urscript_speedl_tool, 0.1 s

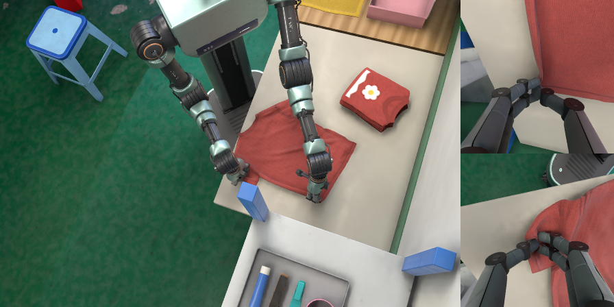R -229 1680 435, 10 99 5, 48 -9 87, 0, tips 0 -6 142, 12 8 144, -12 7 144. L 55 1647 334, -3 96 -27, 54 24 80, 0, tips 0 0 142, 12 -4 146, -12 0 144. Base. Camera 1695, -15 94 30, 99 16 0

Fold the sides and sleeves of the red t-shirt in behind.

speedl(in_tool([0.005, 0.007, -0.007, 0.00, 0.00, 0.00]), a=5) # right
rq_move(255) # right
set_thumb([0.000, 0.000, 0.000]) # right
set_index([0.000, 0.000, 0.000]) # right
set_middle([0.000, 0.000, 0.000]) # right
speedl(in_tool([0.000, 0.000, 0.000, 0.00, 0.00, 0.00]), a=5) # left
rq_move(255) # left
set_thumb([0.000, 0.000, 0.000]) # left
set_index([0.000, 0.000, 0.000]) # left
set_middle([0.000, 0.000, 0.000]) # left
set_base([0.000, 0.000, 0.00])
